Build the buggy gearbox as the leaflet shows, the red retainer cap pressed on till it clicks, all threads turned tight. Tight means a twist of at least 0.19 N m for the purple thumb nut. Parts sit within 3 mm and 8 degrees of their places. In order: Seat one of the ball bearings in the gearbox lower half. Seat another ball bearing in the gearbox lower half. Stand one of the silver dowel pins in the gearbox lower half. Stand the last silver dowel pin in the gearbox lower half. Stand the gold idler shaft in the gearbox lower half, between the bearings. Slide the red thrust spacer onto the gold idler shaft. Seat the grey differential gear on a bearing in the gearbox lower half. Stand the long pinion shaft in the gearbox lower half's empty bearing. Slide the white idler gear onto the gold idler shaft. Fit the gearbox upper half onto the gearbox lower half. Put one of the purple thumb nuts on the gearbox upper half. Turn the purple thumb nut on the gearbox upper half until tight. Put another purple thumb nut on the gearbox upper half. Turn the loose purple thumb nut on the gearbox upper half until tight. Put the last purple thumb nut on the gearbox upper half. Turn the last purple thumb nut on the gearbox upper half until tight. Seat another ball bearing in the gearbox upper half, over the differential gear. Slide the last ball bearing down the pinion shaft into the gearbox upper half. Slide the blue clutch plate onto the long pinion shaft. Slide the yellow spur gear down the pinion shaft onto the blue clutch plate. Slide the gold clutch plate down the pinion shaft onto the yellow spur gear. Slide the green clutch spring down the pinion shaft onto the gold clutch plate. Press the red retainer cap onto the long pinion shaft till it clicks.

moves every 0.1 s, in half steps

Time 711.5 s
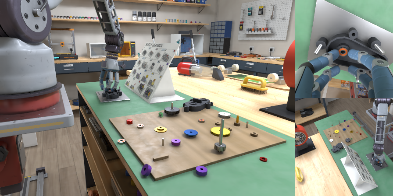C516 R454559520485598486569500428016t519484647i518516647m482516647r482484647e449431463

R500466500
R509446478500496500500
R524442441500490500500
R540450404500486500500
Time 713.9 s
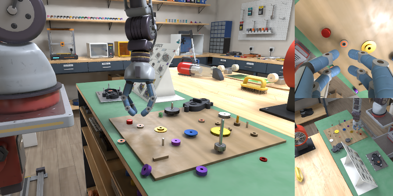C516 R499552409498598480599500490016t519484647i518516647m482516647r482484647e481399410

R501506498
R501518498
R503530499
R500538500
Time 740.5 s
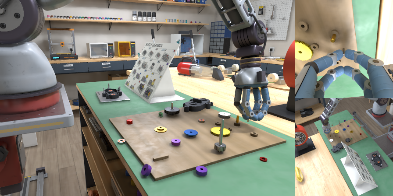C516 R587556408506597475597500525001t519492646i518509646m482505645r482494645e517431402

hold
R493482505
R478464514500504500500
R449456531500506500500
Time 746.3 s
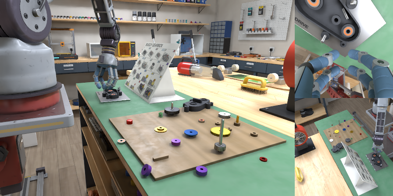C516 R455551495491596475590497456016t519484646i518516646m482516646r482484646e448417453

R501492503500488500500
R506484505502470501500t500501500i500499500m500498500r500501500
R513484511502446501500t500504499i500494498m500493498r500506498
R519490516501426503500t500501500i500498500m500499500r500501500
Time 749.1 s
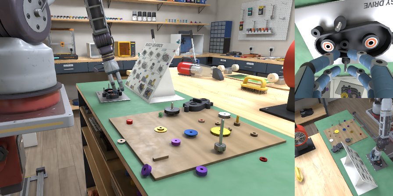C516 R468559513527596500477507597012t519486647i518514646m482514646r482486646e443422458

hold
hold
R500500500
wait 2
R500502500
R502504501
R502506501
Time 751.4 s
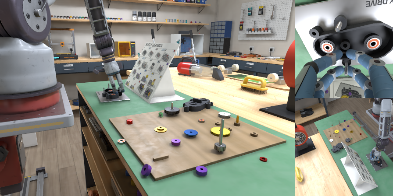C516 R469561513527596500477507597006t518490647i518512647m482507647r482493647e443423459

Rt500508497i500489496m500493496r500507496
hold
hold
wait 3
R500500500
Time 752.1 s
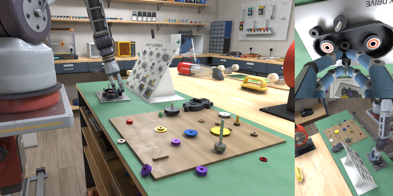C516 R469561513527596500477507597005t518490647i518512647m482506646r482494646e443423459

R500498500
R500496500
R499494502
R497492501
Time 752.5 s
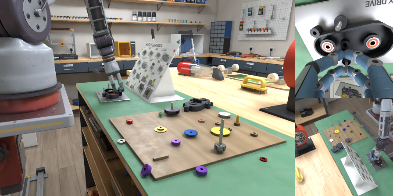C516 R468560513527596500477507597000t518494646i518507646m482506646r482494646e443423459

R497488501
R498484499
R498482499
R498480499
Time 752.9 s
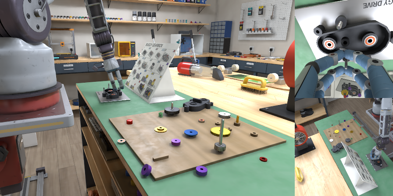C516 R468556513527596500477506597000t518494646i518507646m482506646r482494646e443421457

R500478500
R500478500t500502500i500498499m500497499r500503499
R500480500
Rt500502499i500497499
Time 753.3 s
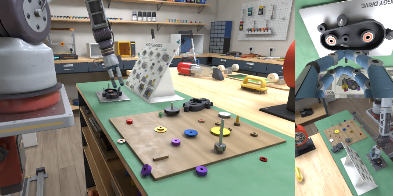C516 R468552513527596500477506597000t518494646i518508646m482506646r482494646e442418455

R500496500m500496499
hold
hold
R492496498498502517500t500501500i500498499m500498499r500502499
R483494498497502534500t500497500i500502500m500503499r500498500
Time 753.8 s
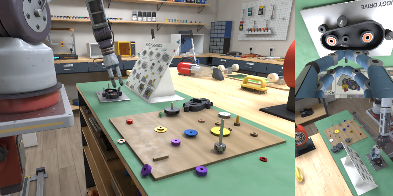C516 R467552513523597499477506597000t518494646i518507646m482506646r482493646e443417455

R479500498497502547500t500492500i500507500m500508500r500492500
R476510499496502558500t500491501i500508501m500509501r500492501
R478518500496502558500t500493501
R483524503497502552500
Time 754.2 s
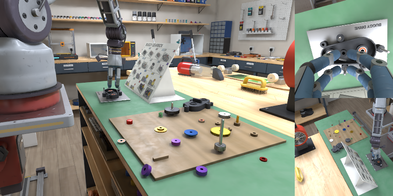C516 R461553512487599496477501597013t518485647i518514646m482514647r482486647e453420455

R489524504499502539500m500501500
R497516501r500499500
R498504499501500507500
hold
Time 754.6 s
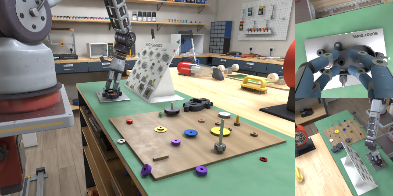C516 R459556513470595496478497598015t518484647i518516647m482515647r482485647e458425457

hold
R501504498
R499506497
R499510497
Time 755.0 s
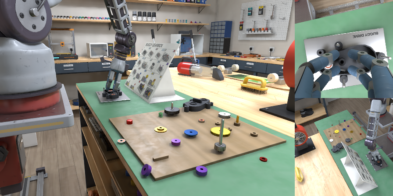C516 R459557512469595496478497598015t518484647i518516647m482515647r482485647e459425457

R500512500
R500512500
R500508500
R500508500
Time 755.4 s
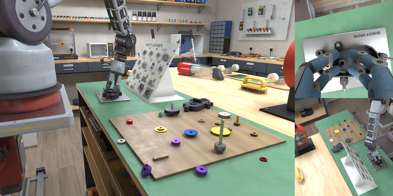C516 R459559512469595496478497598015t518484647i518516647m482515647r482485647e459427458

R500508500
hold
hold
R502500501
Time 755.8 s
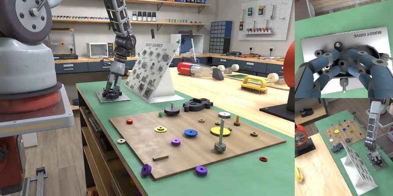C516 R459560512469595496478497598015t518484647i518516647m482515647r482485647e459427458

R504500500
R506500501
hold
R504500502
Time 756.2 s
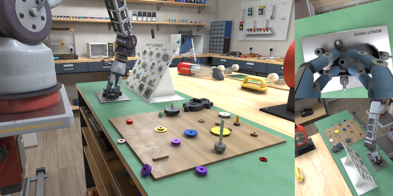C516 R460560512469595496478497598015t518484647i518516647m482515647r482485647e459428458

R504500502
R504500502
hold
hold
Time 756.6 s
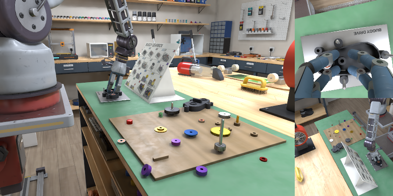C516 R461560513469595496478497598015t518484647i518516647m482515647r482485647e460428458

hold
R500498500
R499494497
R500494496
R501496494
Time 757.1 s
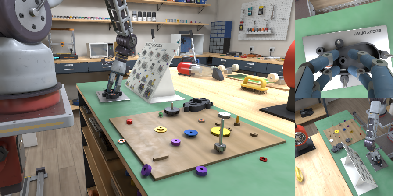C516 R461559512469595496478497598015t518484647i518516647m482515647r482485647e460427458

R503500495
R502502496
R501504498
R499506497
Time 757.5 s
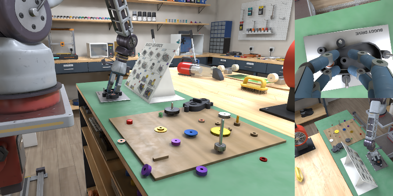C516 R461560511469595496478497598015t518484647i518516647m482515647r482485647e460427457

hold
R500502500
R499500502
R500502504
R499502506r500499500
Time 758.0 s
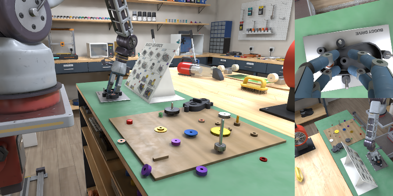C516 R461560512469595496478497598015t518484647i518516647m482515647r482485647e460427458

R499500506
R498500508
R499500506
hold
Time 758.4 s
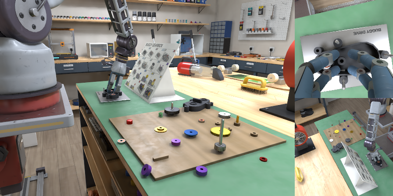C516 R461560513469595496478497598015t518484647i518516647m482515647r482484647e460428458

hold
R499500502
Rm500501500
hold
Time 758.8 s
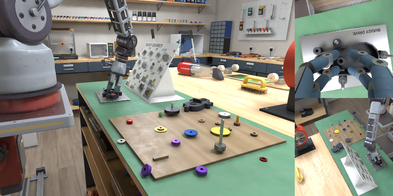C516 R460560513469595496478497598015t518484647i518516647m482515647r482484647e460428458

R501496498
R499490497
R498482499
R497478501498500499500
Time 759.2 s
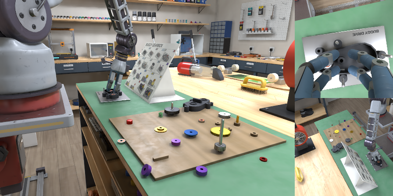C516 R460558513469595496478497598015t518484647i518516647m482516647r482484647e459427458

R504480500500500496500
R513486502503500490500
R520492501505500485500
R524500501505500480500
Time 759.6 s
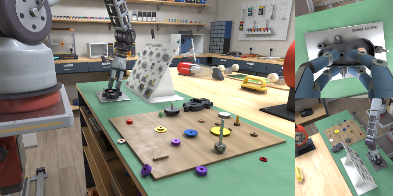C516 R463555513477597498478497598015t518484647i518516647m482516647r482484647e458423456

R525506499505500480500
R525510499505500480500
R519514498503500484500
R512516499503500490500
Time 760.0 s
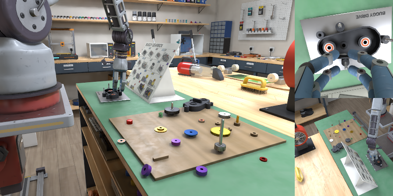C516 R468558513489599501478497597015t518484647i518516647m482516647r482484647e457422455

R506512501
R502504501501500498500
hold
hold
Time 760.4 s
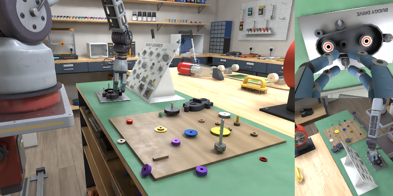C516 R469559513491600502478496597015t518484647i518516647m482516647r482484647e456423456

R502504501
R502510501
R502512501
R499512502
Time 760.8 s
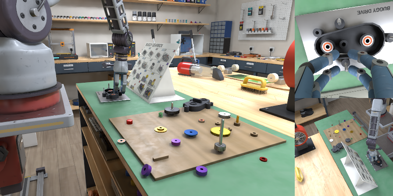C516 R469560513491600502478496597015t518484647i518516647m482516647r482484647e457424456

R501510503
R502508501
hold
hold
R499500502
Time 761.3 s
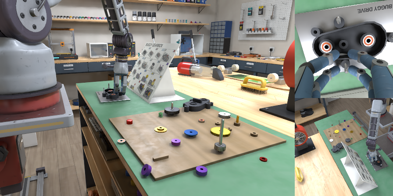C516 R469562514490600502478496597015t518484647i518516647m482516647r482484647e457425457

R498502504
R498502504
R498502504
R498500504
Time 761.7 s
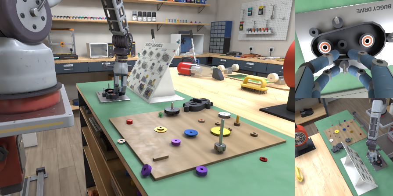C516 R469562514491600502478496597015t518484647i518516647m482516647r482484647e457425457

R499500506
hold
R498500504
R498500504
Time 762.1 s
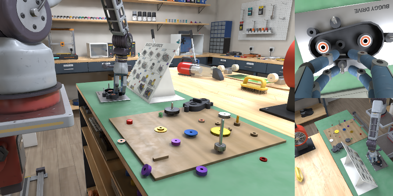C516 R469562515491600502478496597015t518484647i518516647m482516647r482484647e457426458

hold
hold
hold
R501500498
R499498497499500497500
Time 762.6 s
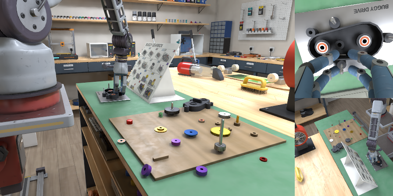C516 R469562515491600501478496597015t518484647i518516647m482516647r482484647e457426458

R499494497501500494500
R497492496502502487500
R498492495502504479500
R494492495502504472500
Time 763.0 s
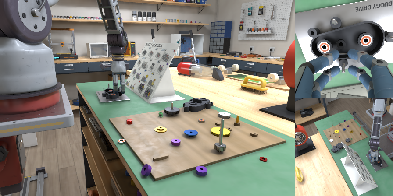C516 R469560515502600502479498598015t518484647i518516647m482516647r482484647e453424457

R493494497503502470500
R493494497503502470500
R494500499502504472500
R494502499503504475500
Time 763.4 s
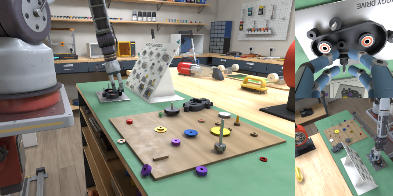C516 R468560514522597504481500598015t518484647i518516647m482516647r482484647e445421457

R498504499502502483500
hold
R499500502
hold
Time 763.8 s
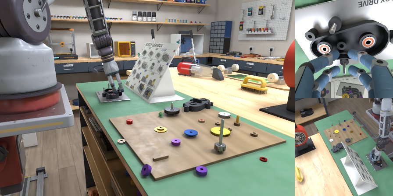C516 R468560514528596505481500598015t518484647i518516647m482516647r482484647e443422458

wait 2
R502502501
R502504501
R504504502
R502504501
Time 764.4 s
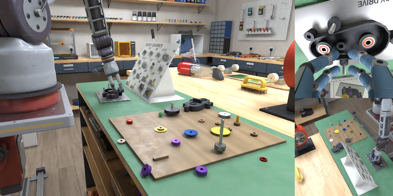C516 R468560514528596505481500598015t518484647i518516647m482516647r482484647e443422458

R502504501
hold
hold
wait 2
R498502499
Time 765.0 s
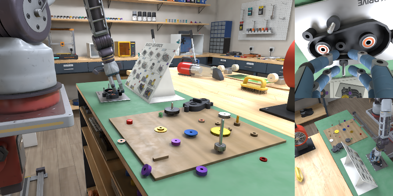C516 R468561515528596505482500598015t518484647i518516647m482516647r482484647e443423459

hold
hold
hold
Rt500504500i500496500m500496500r500504500
Rt500506500i500495500m500495500r500505500
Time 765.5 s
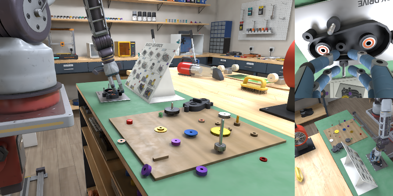C516 R468561515528596505481500598012t518486647i518514647m482515647r482486647e443423459

Ri500495500m500495500r500505500
Rt500506500i500495500m500495500r500505500
Rt500506500i500495500m500495500r500505500
R500500500t500501500i500499500m500495500r500505500
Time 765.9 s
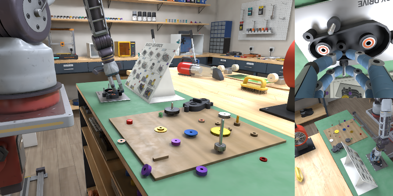C516 R468561514527596505481500598005t518490648i518512648m482509647r482492647e443423459

Rt500500499i500499499m500495500r500505500
Rt500507497i500492497m500496498r500504498
Ri500492497r500504497
hold
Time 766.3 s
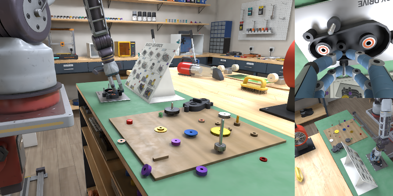C516 R468561514527596505481500598005t518490648i518512648m482507646r482494646e443423459

Rm500497498
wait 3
R500498500
hold
R500496500
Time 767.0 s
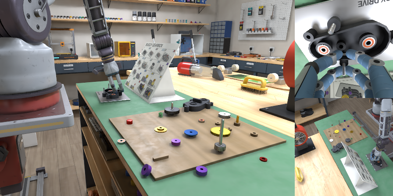C516 R468561514527596505481500598005t518491648i518512648m482507646r482494646e443422459

R500494500
R500492500
R499492502
R499492502
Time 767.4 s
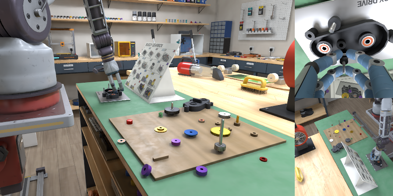C516 R468559514528596505481500598005t518491648i518512648m482507646r482494646e443422458

R500488500
R501486498
R500484500
R500484500
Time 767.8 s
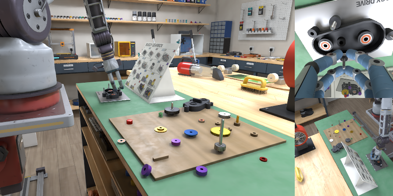C516 R468557514527596505481500598005t518491648i518512648m482507646r482494646e442420457

R500482500
R500482500
R500484500
R500484500
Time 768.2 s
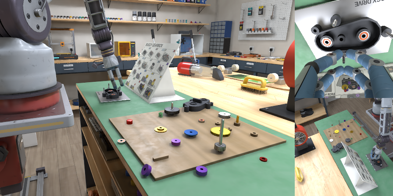C516 R468553514528596505482500598005t518491648i518512648m482507646r482494646e442417455

hold
hold
hold
hold
R502490501
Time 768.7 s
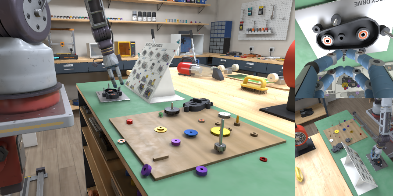C516 R468552514528596505481500598005t518491648i518512648m482507646r482494646e442417454

R502480496
R508474484
R514474467
R522478451
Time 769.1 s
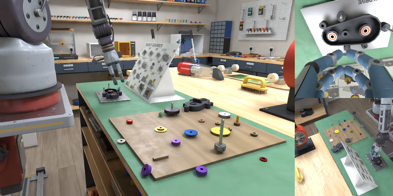C516 R470547511528596505481500598005t518491648i518512648m482507646r482494646e443412450

R526486437
R529492432
R530494430
R530498430
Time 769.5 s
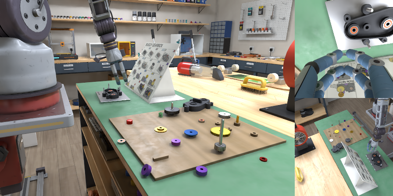C516 R475545497528596505481500598005t518491648i518512648m482507646r482494646e446406443

R530500430
R530504430
R530510430
R528518433498500499500
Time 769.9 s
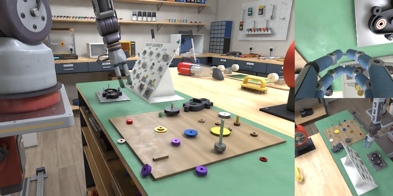C516 R482546483528596505481500598005t518491648i518512648m482507646r482494646e451402437

R526528437
R524542445
R519554456
R511556472
